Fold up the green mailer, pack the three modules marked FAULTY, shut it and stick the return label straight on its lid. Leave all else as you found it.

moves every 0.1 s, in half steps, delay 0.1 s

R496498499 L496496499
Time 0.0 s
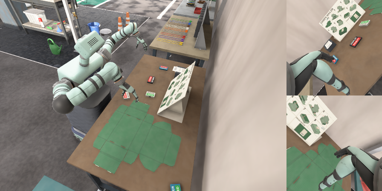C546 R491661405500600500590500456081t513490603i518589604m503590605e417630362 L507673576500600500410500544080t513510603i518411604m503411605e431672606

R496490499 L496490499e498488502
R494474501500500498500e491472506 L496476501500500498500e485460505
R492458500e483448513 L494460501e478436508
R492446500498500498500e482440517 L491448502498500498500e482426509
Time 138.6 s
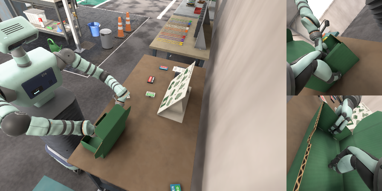C546 R453718366504599487588503547000t510540602i517535603m503540604e387623330 L463714398494597478541522589011t513473602i517451604m504448604e435687483

L499498504484498499500t501492498i500507498m500504500
L499496504488500500500t501490497i500508498m500504499
Lt502489497i499510497m500505499
Lt502488496i499511496
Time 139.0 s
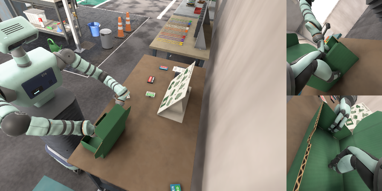C546 R453718366504599487588503547000t510540602i517535603m503540604e387623330 L463714398495595469540531586006t513470602i518452604m504451604e432690486

Lt502486495i499512495m500506498
Lt502485494i499512495
Lt503484494i499513495m500506498
Lt503483493m500506497
L500498500504500499500t503482493i500514494m500507497
L498500500513500495500
R498496502502498498500 L498502498518500489500t503481492i499515493
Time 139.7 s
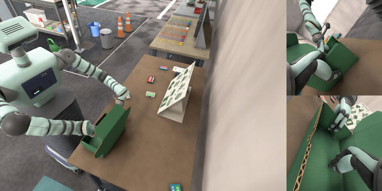C546 R453718366504599487588503547000t510540602i517535603m503540604e387623330 L463714398496595470540529587004t513470603i518454605m503452604e432690486

R502462509507496493500 L498504498521500488500t503480491i498516492m501508496
R515432519513492486500 L496504497523500488500
R523428527518488483500 L496506497523500488500t503478490i498517492m501508496
R531436531520486480500 L498506500518500491500t504477488
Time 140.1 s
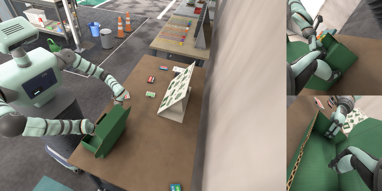C546 R455711368509599492587496550000t510540602i517536603m503540604e385620328 L463714398504599485542512590004t512470603i514454604m503453604e436686485

R539446530521486478500 L500506500t505475488i502517492
R542452533521486478500
R544456537520486480500 Lt504474487i499518491m500508497
R544466544520486480500t506521488i498488492m501492495 Lt504473485m500508496
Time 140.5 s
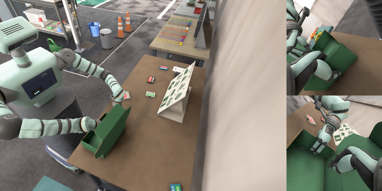C546 R464698375525596509578475557000t510540602i517536603m503540604e384622326 L463714397508599492542504590003t513470603i517455604m504453603e437684483

R541486549520488480500t503514493i500493497m500495498
R534502546515492485500t502506497i501498499m500498499
R525510540508496491500t502498500i503502501m501501501
R514508529t503498500i504503501
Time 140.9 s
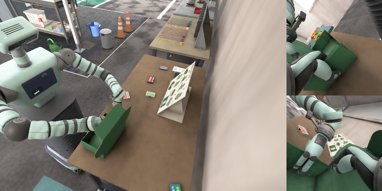C546 R474694386536590524569457559000t508539602i515538604m502542605e387631329 L463714397507599492542504590003t513470603i517455604m503454603e437684483

R505504513t501499500
Ri501503501
Ri502503501
Rt500499500
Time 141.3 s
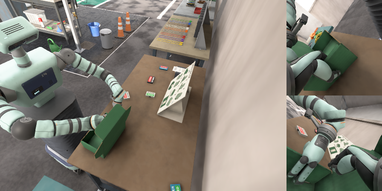C546 R476696390537589525568455558000t510537602i519537604m503542606e389634332 L463714398507599492542504590003t513470603i517455604m503454603e437684483

R498498502
Ri501504501m499500500 Lt504476488i500517491
R498506500 Lt503483493i500512494m500505498
R498514500 Lt503489497i500508497m500503499
R498518500 Lt502492498i500506498m500502499
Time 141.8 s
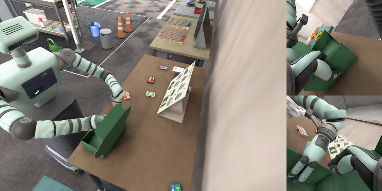C546 R476696390537589525568455558000t510536602i519538604m502542605e389634332 L463714397507599492542504590003t513470603i517455604m503454603e437684483

R498518500m501500500 Lt502495499i500504499m500501500
R498516500 Lt501496499i500502499m501500500
R496520499 Lt501497499
R496526499i502503501m500497500 L500512502502500500500t501498500i500501500
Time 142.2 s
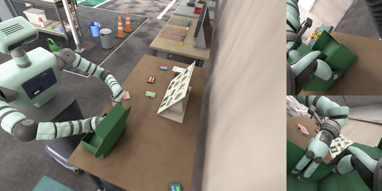C546 R476699389537589526568455558000t510536602i519538604m502542605e389637332 L463714397508599492542504590006t513472603i517454604m503453604e437684483

R498530500 L500516502504500501500t502499500
R498532502 L500516500
Ri499498499 L502514500t501497500
L502514500502500500500t500497500m499500501
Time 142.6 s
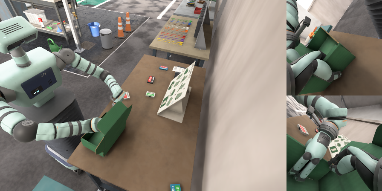C546 R476700389538589527568454558000t511536602i522545606m502541606e388639332 L463717398508600494542502591007t514473604i517454605m504453604e437685482

Rt499501499i497494498 L500518498t500498500
Rt499501500i497494498 L502518500
Rm501498499 Lt499497499
R504528503i498495499
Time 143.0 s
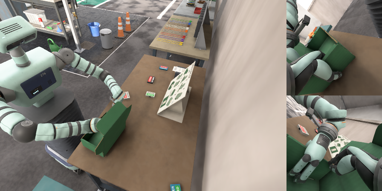C546 R475700389538588527567453557000t511536602i520544606m502541606e388639331 L462717397507600494542502591007t514474605i517456604m503453605e437685482

hold
L504514503t500497499
Ri499493498 L500506500t500499500
L498498498t500501500i500499500m500499500
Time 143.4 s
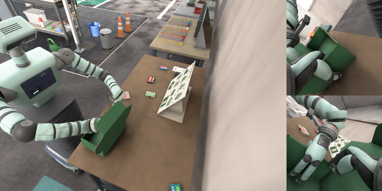C546 R475700389538588527567453558000t511536603i519546607m503540606e388639331 L462717397507600494542502591008t513475604i517456604m503453605e437685482

R506526501 L498494498t500501500i500498500m500498500
R502524500 L498492498t500502500i500497500m500497500
R500518498i498494498 L498490498t500502500i500497500m500497500
R498510498 Lt500505500i500492501m500493500
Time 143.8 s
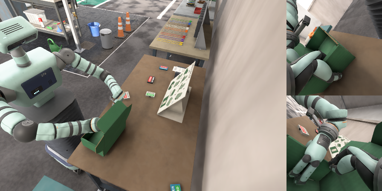C546 R475700390538589527567454558000t511536603i519544606m503540606e388639331 L462717397507600494542502591012t513477605i517454604m503451605e437685482

R498502498 L500494498t500505500i500491501m500493500
R496492497 L500494500t500502500i501492501
R493476493 Lt500499500m500497501
R490462490m500500499 Lt500498500
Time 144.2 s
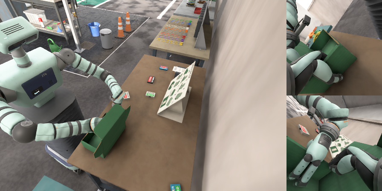C546 R475700389537589526568455558000t510535603i518541605m503540606e388638330 L462716397507600495542502591024t513481605i517445605m503444605e438684482

R489470492 Li500499500
Li500499500
hold
hold
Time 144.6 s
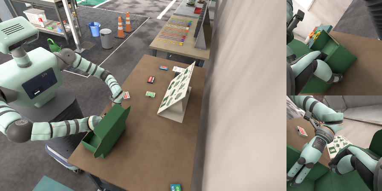C546 R474694387537589525568455558000t510535603i518541605m503541605e387633328 L462716397507600495542502591024t513480605i518443605m503442606e438684483

hold
hold
Rm501499499
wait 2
R470488476i500498499 L498458500i500499500m500499500
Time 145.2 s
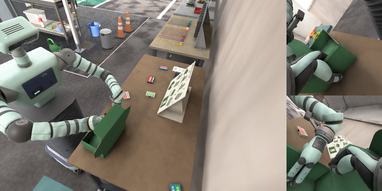C546 R474694387537589525568455558000t510535603i518541605m503541605e387633329 L462716397507600495542502591024t513479605i518443605m503442606e437684482

R440478453t499497500i500502500m500503500 L498416500e525464497
R423470448t499490500i501511501m500512501 L497396504500498500500e531454500
R416466452t499484500i500515501m500514500 L498396508500496500500e531450506
R412464462499506504500t500487501i500515500m500513500 L501424516500482502500e519464516
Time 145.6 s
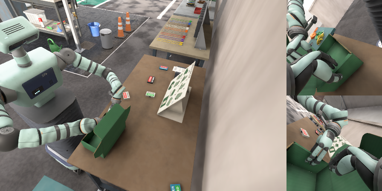C546 R464691379537589525568455558000t510532603i518544605m503545605e377631317 L463701398508600495542502591025t513479605i518442605m503442606e442677483

R411462466499514506500t501492501 L503454525500468502500
R414462460501516506500 L506472532500464502500
R420464449501518506500t502499500 L507482536500462502500
R429464439500520508500 L509490538500462502500
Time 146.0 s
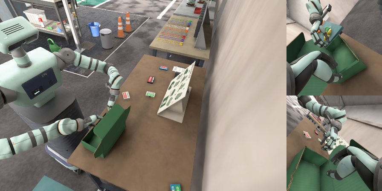C546 R446683370537590522574457552026t510520604i518558605m503558605e359630303 L463689402508600496523502597025t513479605i518442605m503442606e444671490

R436466430498520508500t501500500 L509496538498462502500
R439468427498518508500e420444484 L509500538498462502500
R442468425499518506500t501500501e418446490 L506502540500462502500
R442468423499520506500 L506500540500462502500e483502535
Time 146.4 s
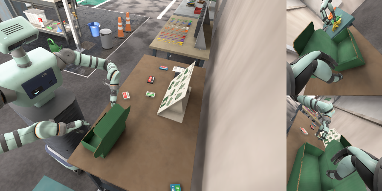C546 R431676355535592516583462541026t511519604i518559605m503558605e340622297 L466688411507600497493504600025t513479605i518442605m503442606e441670500

R440468423500520508500 L508500540500462502500e484502531
R442468425500520508500 L508502540500462502500
R444466423498520508500 L508500540500462500500
R442468423498520508500 L508502540500462500500
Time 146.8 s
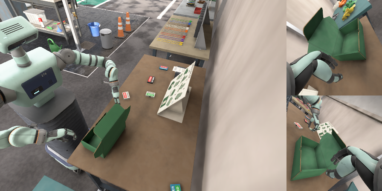C546 R419669338533594511590466528026t512520605i518559605m503558605e320612297 L468689420506600498464504593025t513479605i518442605m503442606e437670509

R442468425499520506500 L508502540500462502500
R445470430499518506500 L509500538500462502500
R453472438499516506500 L509500538500464502500
R471482462499510504500 L508502540500462502500e488498520
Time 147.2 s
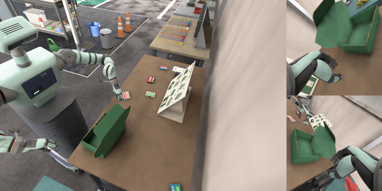C546 R406663321530595505594470514026t512520605i518559605m503558605e302610301 L470690429506600499439504579025t513479605i518442605m503442606e434668516

L508502540500462500500
L510502541500462500500
L510502541500462502500
L508500540500462502500
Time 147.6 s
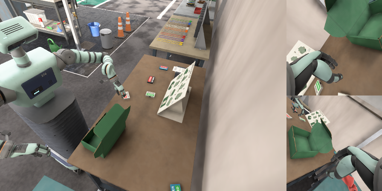C546 R403661316528596504595471510026t512520605i518559605m503558605e297611303 L472690437505600500419504558025t513479605i518442605m503442606e431666520

L506500540500462502500
L508500540500462502500
L508500540500462502500
L508500540500462500500e496494507
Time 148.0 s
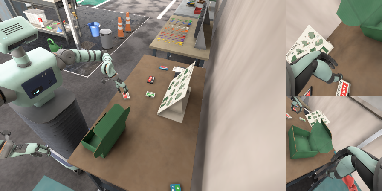C546 R403661316528596504595472510026t512520605i518559605m503558605e297611303 L474691446503600500405502532025t513479605i518442605m503442606e430663524

L508502540500462500500e497496505
L508504540500462502500e497496505
L509506538500462502500e499492504
L507510538500462502500
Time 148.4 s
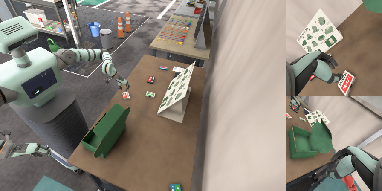C546 R403661316528596504595472510026t512520605i518559605m503558605e297611303 L476692455501600500400501503025t513479605i518442605m503442606e428661526

L507516534500464500500
L505532524500472500500
L502544513500482500500
L499530506500492500500
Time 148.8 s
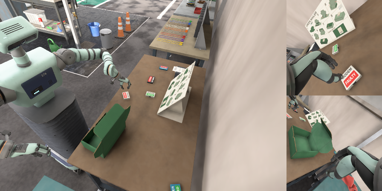C546 R403661316528596504595472510026t512520605i518559605m503558605e297611303 L478697462500600500403500477025t513479605i518442605m503442606e428661526

hold
hold
hold
hold
hold
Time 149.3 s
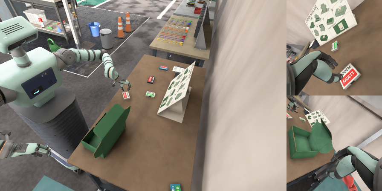C546 R403661316528596504595472510026t512520605i518559605m503558605e297611303 L478701463500600500404500474025t513479605i518442605m503442606e427663526

R500496500
hold
L498498502
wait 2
L502524500t500503500i500498500m500498500
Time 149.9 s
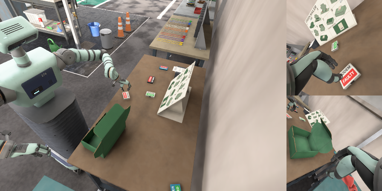C546 R403661316528596504595472510026t512520605i518559605m503558605e297611303 L478701463500600500404500474025t513479605i518442605m503442606e427663526

L504550501t500508500i500492500m500492500
L502554502t500514500i500487500m500487500
L500550502t500517500i500483500m500483500
L500542502t500517500i500484500m500484500
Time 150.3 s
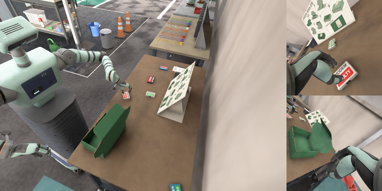C546 R403661316528596504595472510026t512520605i518559605m503558605e297611303 L479710463500600500404500474039t513486605i518435605m503434606e425668525

L498530500
L498514500
L498502500
hold
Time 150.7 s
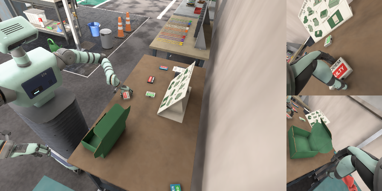C546 R403661316528596504595472510026t512520605i518559605m503558605e297611303 L479718463500600500404500474071t513503605i518419605m503419606e424672524

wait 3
L500496502
hold
hold
Lt500498500i500503500m500502500
Lt500492500i500509500m500507500
Lt500489500i500513500m500511500
Lt500490500i500512500m500511500
Lt500490500i500512500m500512500
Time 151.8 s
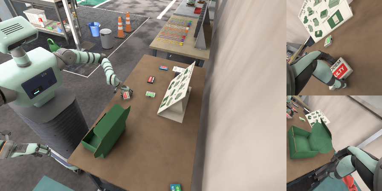C546 R403661316528596504595472510026t512520605i518559605m503558605e297611303 L479717463500600500404500474058t513497605i518427605m503425606e424672524

Lt500490500i500505500m500511500
Lt500499500i500501500m500499499
Lt500498500i500501500
L498490502
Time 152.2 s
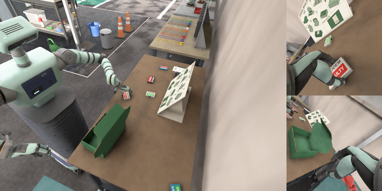C546 R403661316528596504595472510026t512520605i518559605m503558605e297611303 L479717463500600500404500474047t513493605i518433605m503433606e424672524

L498458500500502500500t500496500i500503500m501501500
L497428493500504500500
L489420471500512500500
L484428446500520500500m500501500
